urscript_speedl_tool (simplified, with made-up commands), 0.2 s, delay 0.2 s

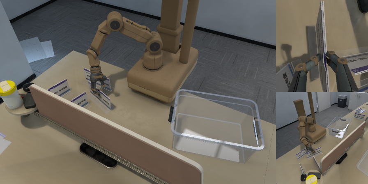R -230 878 866, 6 91 -41, -72 -24 -65, 0, tips 0 -6 121, 10 7 123, -10 6 123. Camera 949, -1 71 70, 100 1 0

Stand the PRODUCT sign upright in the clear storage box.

speedl(in_tool([0.020, 0.017, -0.054, 0.00, 0.00, 0.00]), a=5)
rq_move(255)
set_thumb([0.000, 0.000, 0.000])
set_index([0.000, 0.000, 0.000])
set_middle([0.000, 0.000, 0.000])
